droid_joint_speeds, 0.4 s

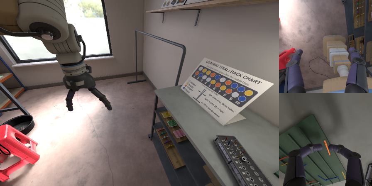R joints 65 134 -93 110 -63 10 -6, 10 -627 853, 0 0 -100, 27 96 0, 14, tips 0 -15 130, 0 15 131. L joints 140 13 -121 92 -72 46 -107, 400 177 1058, 0 0 -100, 0 -100 0, 126, tips 0 75 146, 0 -74 147. Torso joints 451. Base. Head -2 36. Camera 111 -5 1335, 81 -2 -59, -3 -100 0

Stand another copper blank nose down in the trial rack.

[0.04, -0.02, -0.08, 0.00, 0.04, -0.06, 0.09, 0.89, 0.000, 0.000, 0.000, 0.000, 0.000, 0.000, 0.00, 0.00, 0.00, 0.00, 0.00, 0.00, 0.00, 0.00, 0.000, 0.000, 0.000, 0.000, 0.000, 0.000, 0.000, 0.000, 0.000, 0.000, 0.00, 0.00]
